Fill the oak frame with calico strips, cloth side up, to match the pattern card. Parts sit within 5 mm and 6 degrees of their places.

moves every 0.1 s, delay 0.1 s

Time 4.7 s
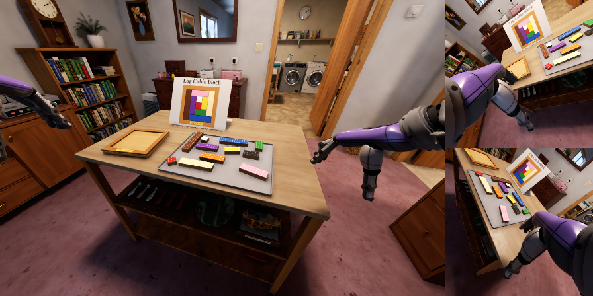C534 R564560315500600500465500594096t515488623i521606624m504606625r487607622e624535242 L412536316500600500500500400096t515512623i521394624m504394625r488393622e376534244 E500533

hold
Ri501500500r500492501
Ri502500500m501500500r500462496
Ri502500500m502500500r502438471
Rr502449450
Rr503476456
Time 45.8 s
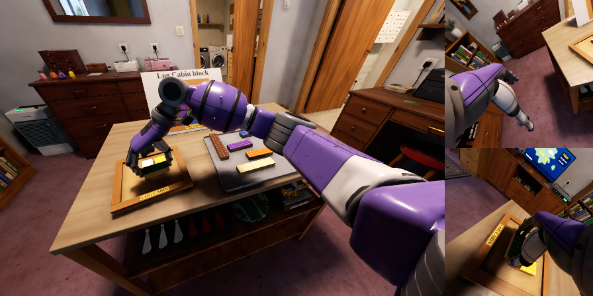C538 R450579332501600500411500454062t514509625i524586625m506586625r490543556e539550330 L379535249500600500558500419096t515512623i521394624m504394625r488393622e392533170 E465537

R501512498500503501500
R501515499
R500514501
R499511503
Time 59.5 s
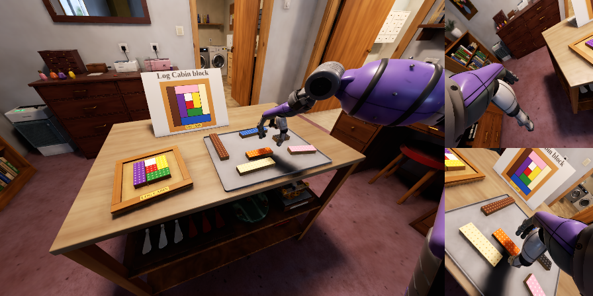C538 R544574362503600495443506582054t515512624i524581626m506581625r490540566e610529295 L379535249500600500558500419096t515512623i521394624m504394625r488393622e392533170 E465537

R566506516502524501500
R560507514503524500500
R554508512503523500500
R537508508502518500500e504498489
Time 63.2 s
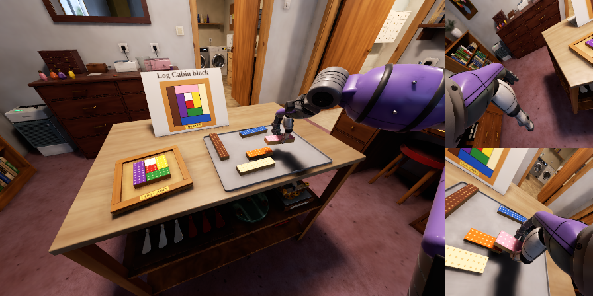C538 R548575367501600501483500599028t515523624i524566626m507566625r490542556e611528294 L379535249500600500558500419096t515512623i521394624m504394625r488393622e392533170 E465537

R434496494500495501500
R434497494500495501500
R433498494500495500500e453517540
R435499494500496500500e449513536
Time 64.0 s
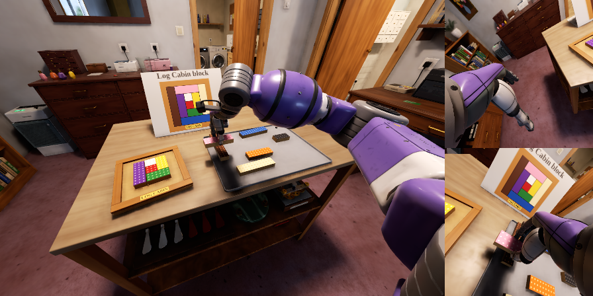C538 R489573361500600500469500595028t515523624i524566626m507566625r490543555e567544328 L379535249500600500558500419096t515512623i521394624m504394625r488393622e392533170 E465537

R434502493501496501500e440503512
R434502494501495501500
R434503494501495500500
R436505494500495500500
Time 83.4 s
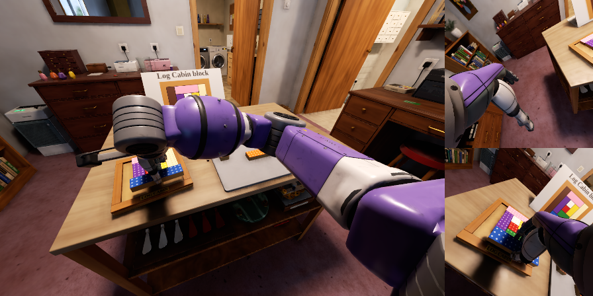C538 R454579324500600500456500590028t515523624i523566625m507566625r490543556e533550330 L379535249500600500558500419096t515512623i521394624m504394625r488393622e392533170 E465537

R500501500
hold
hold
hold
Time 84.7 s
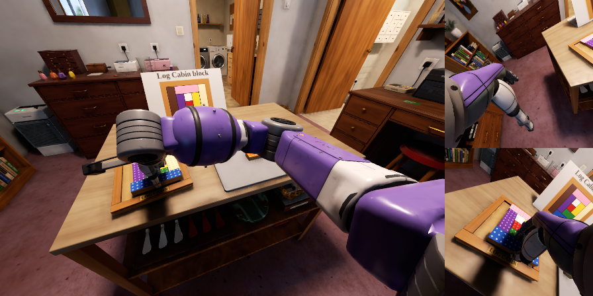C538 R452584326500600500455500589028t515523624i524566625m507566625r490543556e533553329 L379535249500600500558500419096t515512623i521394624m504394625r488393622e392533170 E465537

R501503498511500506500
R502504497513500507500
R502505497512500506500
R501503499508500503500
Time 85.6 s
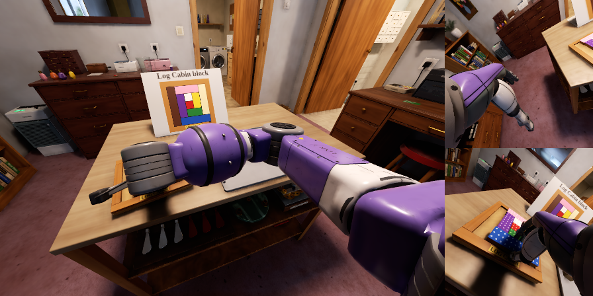C538 R452585326491598519456479587028t516522625i524565625m507565625r490543556e535556328 L379535249500600500558500419096t515512623i521394624m504394625r488393622e392533170 E465537

Rt500499500i500501500m500501500
Rt500499500i500502500
Rt500499500i500502500m500502500
Rt500498500i500502500m500502500
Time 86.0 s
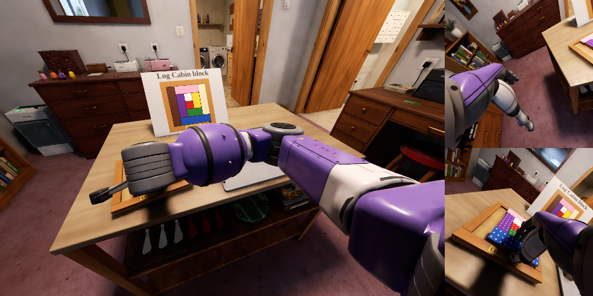C538 R452585326491598519456479587031t516520625i525567625m507567625r490543556e535556328 L379535249500600500558500419096t515512623i521394624m504394625r488393622e392533170 E465537

R500501500t500495500i500506500m500508500r500499501
R500495500t499489500i499511500m500512500r500499505e500494502
R500487500t499487500i499511500m500511500r500498506
R500478500t499493500r500498506
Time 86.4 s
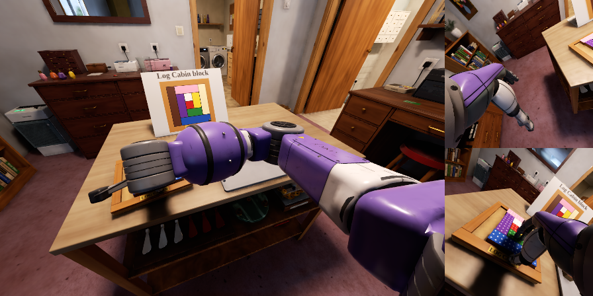C538 R452584326491598519456479587048t515513625i524576626m507577625r490542559e535555328 L379535249500600500558500419096t515512623i521394624m504394625r488393622e392533170 E465537

R501476501499498500500t500501500i500503500r500499505
R507479508498490499500
R515485518497481499500t500503500
R525490531497473498500r500500501e563487501
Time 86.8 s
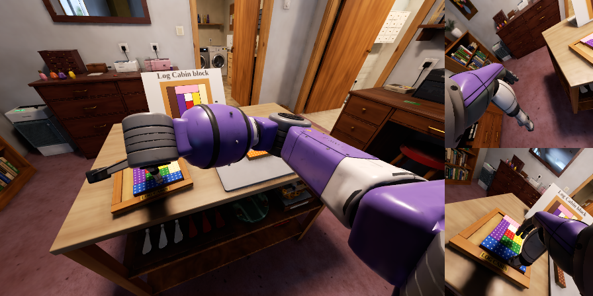C538 R454575328491598516448481583054t515511625i524581626m507581625r490540565e537550330 L379535249500600500558500419096t515512623i521394624m504394625r488393622e392533170 E465537

R532494539497469497500e572486495
R537496545496467497500e569487489
R540498549496467497500e554489487
R540500550497467497500
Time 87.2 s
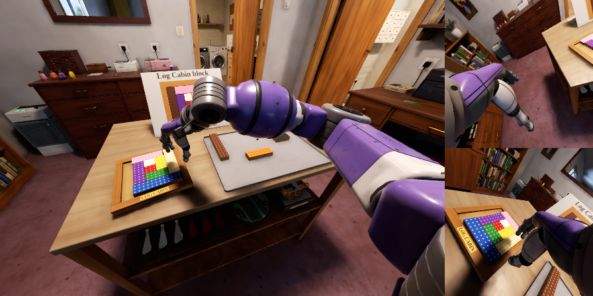C538 R468573344491599507416489553053t515512624i524581626m507581625r490540566e564545328 L379535249500600500558500419096t515512623i521394624m504394625r488393622e392533170 E465537

R540501551498467497500
R538504549499467496500
R539506549500466495500
R534509542500468496500
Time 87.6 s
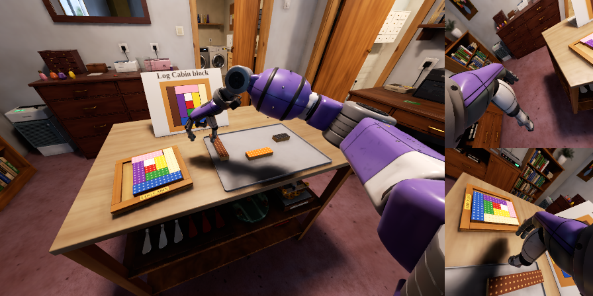C538 R484574364495600500401495509053t515512625i524581626m507581625r490540566e572543326 L379535249500600500558500419096t515512623i521394624m504394625r488393622e392533170 E465537

R527511534500472496500
R518511522501478497500
R509509511501485497500
R505506505501492498500
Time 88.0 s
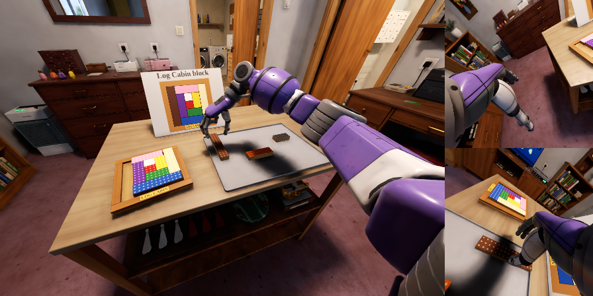C538 R495578377498600499404498473053t515512625i524581626m507581625r490540566e561543329 L379535249500600500558500419096t515512623i521394624m504394625r488393622e392533170 E465537

R501503502501496498500
hold
hold
hold
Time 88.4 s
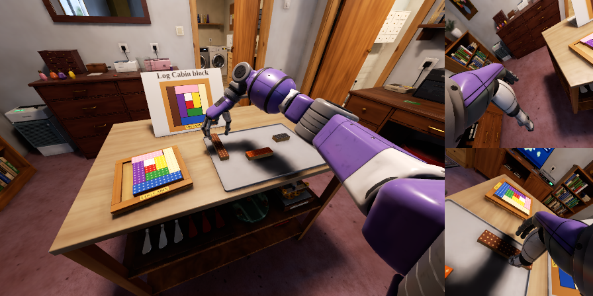C538 R495579377500600500405500467053t515512625i524581626m507581625r490540566e558543330 L379535249500600500558500419096t515512623i521394624m504394625r488393622e392533170 E465537

R502511499t500505500i500495500m500495500
R503521499
R503525499t500505500i500495500m500495500
R501522500500500501500t500504500i500495500m500495500e503506499
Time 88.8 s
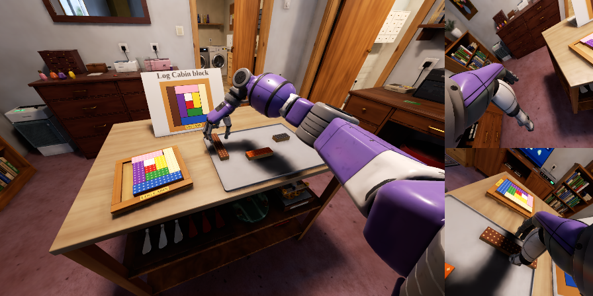C538 R496585377501600500405500468045t515516625i524576626m507576625r490540566e559545330 L379535249500600500558500419096t515512623i521394624m504394625r488393622e392533170 E465537

R500516500t500504500i500495500m500495500
R500508501t500504500i500494500m500495500
R500503500t500504500i500494500m500495500
Rt500505500i500494500m500495500
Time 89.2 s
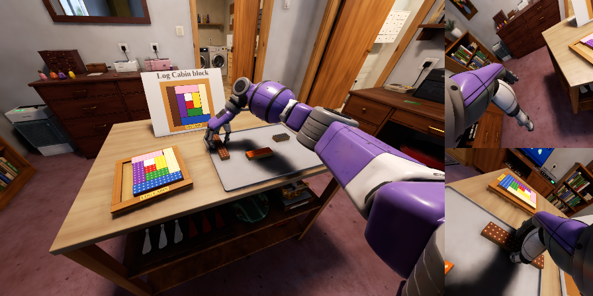C538 R496590377500600500405500468034t515521625i524570626m507570625r490540566e559547329 L379535249500600500558500419096t515512623i521394624m504394625r488393622e392533170 E465537

Rt500502500i500497500m500495500
Rt500505499i500497499m500498499
Rt501517496i499492498m499493497r500500498
Rt502527492i498487496m499489495r500500497
Rt503529490i498486495m499487494r500500497
R500500500t503529490i498484495m499486494r500500497
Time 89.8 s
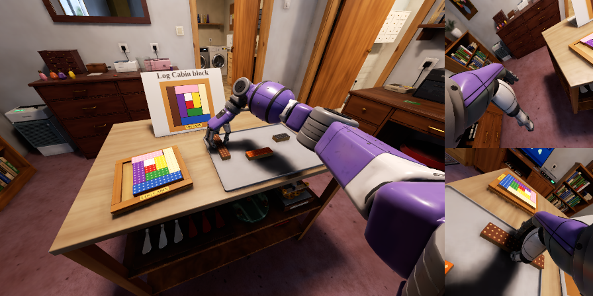C538 R496590377500600500405500468028t515523624i524567626m506567625r490540564e559547329 L379535249500600500558500419096t515512623i521394624m504394625r488393622e392533170 E465537

R500499500r500500497
R500496500m500486495r500500497
R500491500500499500500r500501497
R500484500
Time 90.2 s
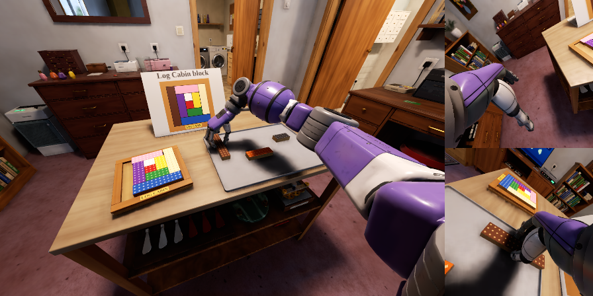C538 R496590377500600500405500468028t515524624i524567625m506567625r490540560e559547329 L379535249500600500558500419096t515512623i521394624m504394625r488393622e392533170 E465537

R498479499r500501497
R490476493
R479475486500499499500
R466479478500498499500r500501499
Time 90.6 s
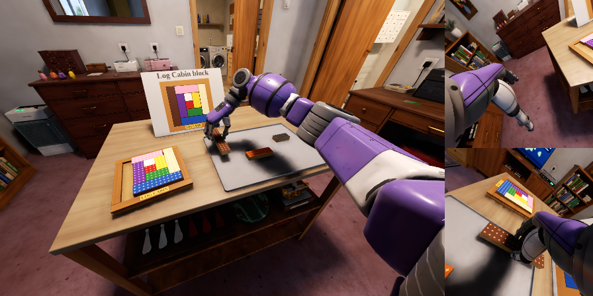C538 R495582376500600500406500467028t515524624i524567625m507567625r490541557e559544330 L379535249500600500558500419096t515512623i521394624m504394625r488393622e392533170 E465537

R456484472500497500500
R450489468500497501500e481497503
R448492466500497500500e476496503
R447494466500498500500e472498502
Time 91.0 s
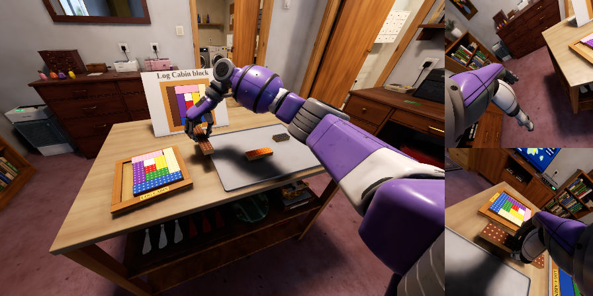C538 R478575365500600500407500463028t515524624i524567625m507567625r490542556e552543331 L379535249500600500558500419096t515512623i521394624m504394625r488393622e392533170 E465537

R446497465500498501500e469500501
R446498465500497501500
R447500466500497500500
R447502466500498500500
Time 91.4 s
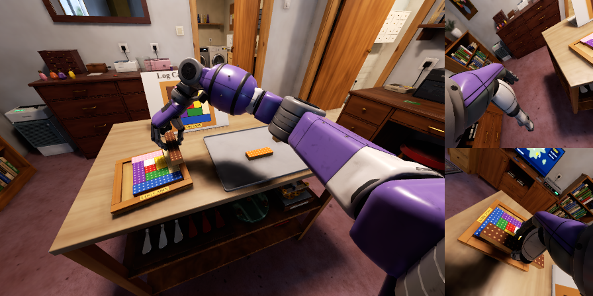C538 R455573351500600500408500460028t515524624i524567625m507567625r490542556e539542331 L379535249500600500558500419096t515512623i521394624m504394625r488393622e392533170 E465537

R448505466500498501500
R452507468500497501500e462500491
R458509472e465499490
R470510481500498500500
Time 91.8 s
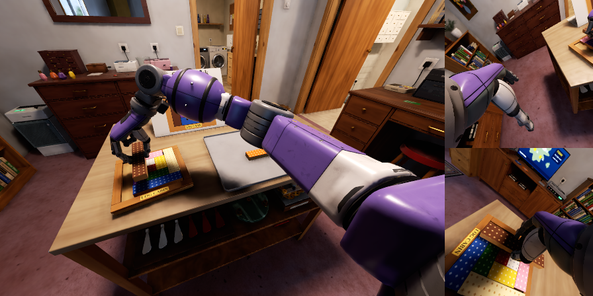C538 R432575335501600500410500456028t515524624i524567625m507567625r490542556e518542327 L379535249500600500558500419096t515512623i521394624m504394625r488393622e392533170 E465537

R482510488
R492508495
R498503499
hold
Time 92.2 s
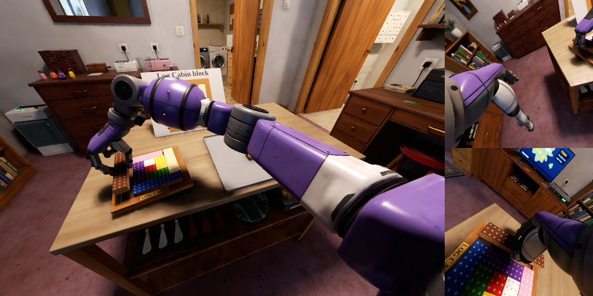C538 R425579331501600500411501455028t515524624i524567625m507567625r490542556e514544325 L379535249500600500558500419096t515512623i521394624m504394625r488393622e392533170 E465537

hold
hold
R500506500500500501500t504528491r500501500
R500511501499501501500
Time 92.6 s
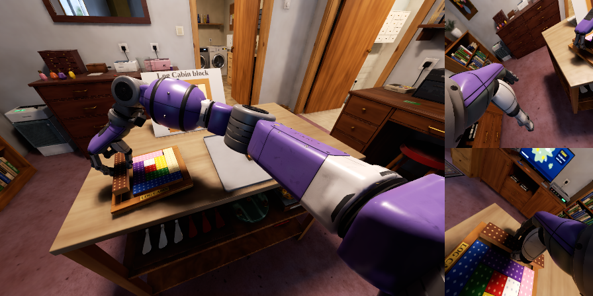C538 R425579331500600500411500455028t515524624i524567625m507567625r490542556e514544325 L379535249500600500558500419096t515512623i521394624m504394625r488393622e392533170 E465537

R500512501
R501508501
R503505502
R505503503
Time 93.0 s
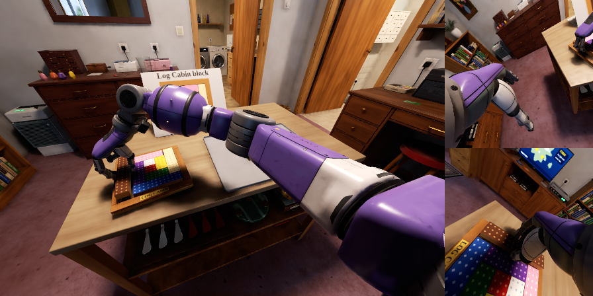C538 R425584331500600499410499456028t516524624i524567625m507567625r490543556e515546325 L379535249500600500558500419096t515512623i521394624m504394625r488393622e392533170 E465537

R505501502
R504500502501500499500
R501500500504500496500
R499502499507500492500
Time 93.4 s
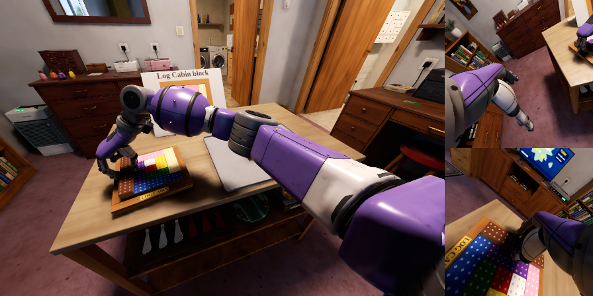C538 R426584332500600500410500456028t516524624i524567625m507567625r490543556e516547326 L379535249500600500558500419096t515512623i521394624m504394625r488393622e392533170 E465537

R497503498509501489500
R498503498509501489500
R500502497506500493500
R502501496502500497500
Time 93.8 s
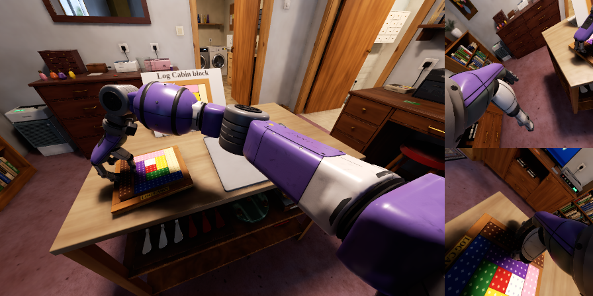C538 R426585331515598512412518457028t516524624i524567625m507567625r490543556e510542324 L379535249500600500558500419096t515512623i521394624m504394625r488393622e392533170 E465537

R502501497498500498500
R502502500496500498500
R501502500496500498500
hold
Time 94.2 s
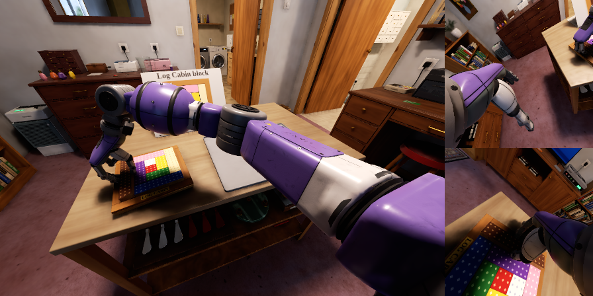C538 R426586331517598509412519457028t516524624i524567625m507567625r490543556e509543323 L379535249500600500558500419096t515512623i521394624m504394625r488393622e392533170 E465537

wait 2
R501501500500500500500t502515497i499492498m499492498
Rt501500500i500499500m500499500
R501502500t500499500i500501500m500501500
Rt500499500i500501500m500501500
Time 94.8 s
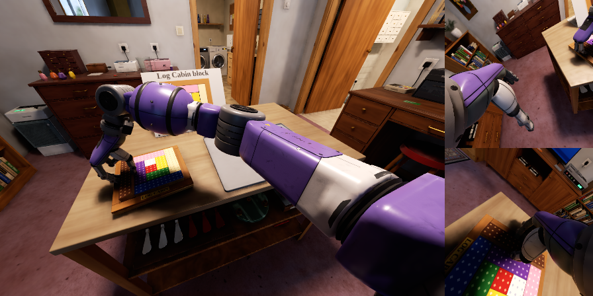C538 R426586331517598508412519457030t516523624i524568626m507568626r490543556e508543323 L379535249500600500558500419096t515512623i521394624m504394625r488393622e392533170 E465537

Rt500498500i500502500m500502500
R501500500t500497500i500503500m500502500
R501494500t500492500i500510500m500509500r500498504
R500486500t500488500i500516499m500516499r500499505
R500478499t500486500i499517499m500517499r500499505e499486501
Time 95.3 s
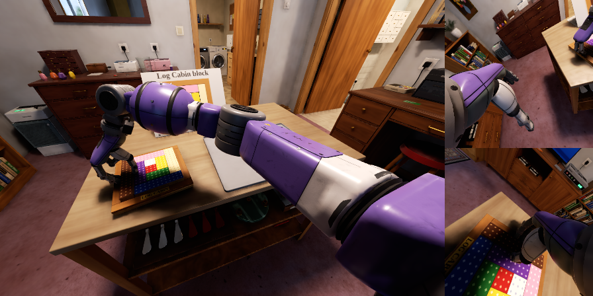C538 R426585331517598508412519457039t515519624i524573626m507573626r490543557e509542323 L379535249500600500558500419096t515512623i521394624m504394625r488393622e392533170 E465537

R502475500t500485500i499515500m500516500r500499505e501484502
R512470503500503501500t500484500i500514500m500515500r500499504
R526468505499507503500t500483499i500511501m499515500r500499504
R543471508498510504500i500508500m499512500
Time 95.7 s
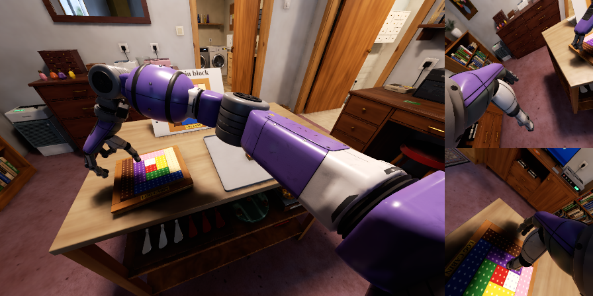C538 R428574331517598508411519458080t515499625i524594625m507595626r490541564e511536324 L379535249500600500558500419096t515512623i521394624m504394625r488393622e392533170 E465537

R557478511498511504500i500506499
R564485512498512504500i500504499m500502500e572501513
R568488512498512505500t500499500e577502506
R570491512498512505500e578504498
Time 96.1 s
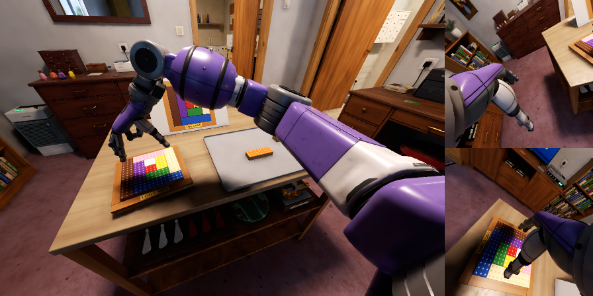C538 R453564335510599503404511474096t515488623i524605625m506606626r490540566e544536332 L379535249500600500558500419096t515512623i521394624m504394625r488393622e392533170 E465537

R569495513498512504500e574503491
R565497512498512504500
R556498510499511504500
R542498507499508503500
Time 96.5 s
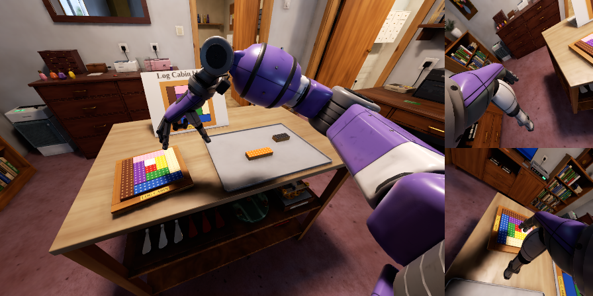C538 R478562340504600501401504489096t515488623i524606624m506606626r490540566e567537328 L379535249500600500558500419096t515512623i521394624m504394625r488393622e392533170 E465537

R528499505499506502500
R513500503500504501500
R505501501
hold
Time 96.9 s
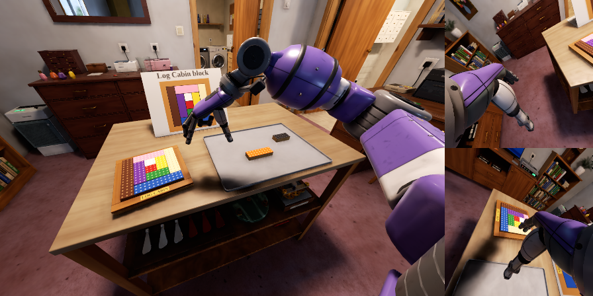C538 R491561342500600500400500499096t515488623i524606624m506606626r490540566e581537322 L379535249500600500558500419096t515512623i521394624m504394625r488393622e392533170 E465537

hold
hold
hold
hold
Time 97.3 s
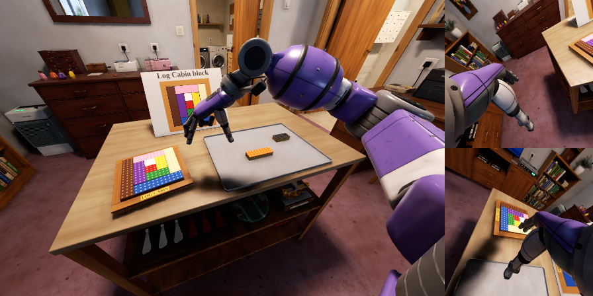C538 R491561342500600500400500499096t515488623i524606624m506606626r490540566e581537322 L379535249500600500558500419096t515512623i521394624m504394625r488393622e392533170 E465537

hold
hold
hold
hold
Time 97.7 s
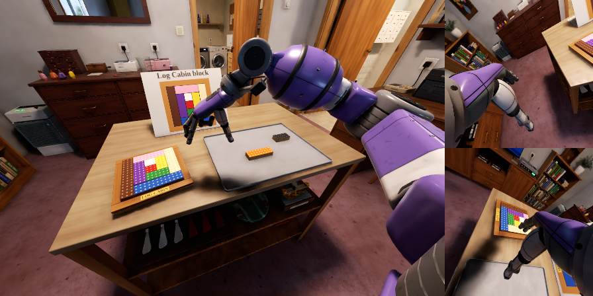C538 R491561342500600501400500499096t515488623i524606624m506606626r490540566e581537322 L379535249500600500558500419096t515512623i521394624m504394625r488393622e392533170 E465537

done
